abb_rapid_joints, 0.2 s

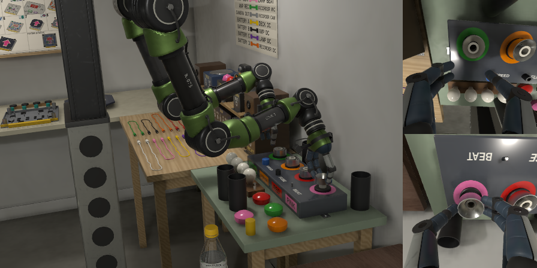R joints -15 12 89 -41 -99 -87, 562 -170 101, 12 1 -99, -11 99 0, 40, tips 0 -29 145, 12 28 146, -12 29 147. L joints 2 11 96 42 -106 98, 527 167 128, 0 0 -100, -3 -100 0, 57, tips 0 37 146, 12 -36 146, -12 -36 147. Torso joints 707. Base. Camera -149 -1471 713, 24 92 -30, 96 -27 -6
T_ROB_R: MoveAbsJ [-14.9,12.4,89.4,-41.3,-99.3,-86.5], vmax, fine, tool0;
T_ROB_R: g_MoveTo 40.0;
T_ROB_R: Set_thumb [0.0,-28.5,145.1];
T_ROB_R: Set_index [11.5,28.1,146.1];
T_ROB_R: Set_middle [-11.5,29.2,146.6];
T_ROB_L: MoveAbsJ [2.2,11.1,96.0,41.8,-105.6,98.3], vmax, fine, tool0;
T_ROB_L: g_MoveTo 56.6;
T_ROB_L: Set_thumb [0.0,37.5,145.5];
T_ROB_L: Set_index [11.5,-36.0,146.4];
T_ROB_L: Set_middle [-11.5,-36.4,146.5];
Set_torso [706.5];
Set_base [0.0,0.0,0.0];

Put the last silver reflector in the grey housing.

T_ROB_R: MoveAbsJ [-15.0,12.4,88.4,-41.2,-98.5,-85.8], vmax, fine, tool0;
T_ROB_R: g_MoveTo 25.0;
T_ROB_R: Set_thumb [0.0,-19.6,142.9];
T_ROB_R: Set_index [11.5,21.3,144.7];
T_ROB_R: Set_middle [-11.5,21.8,144.9];
T_ROB_L: g_MoveTo 57.2;
T_ROB_L: Set_thumb [0.0,37.7,145.6];
T_ROB_L: Set_index [11.5,-36.4,146.4];
T_ROB_L: Set_middle [-11.5,-35.9,146.5];
Set_base [-0.1,0.0,0.0];
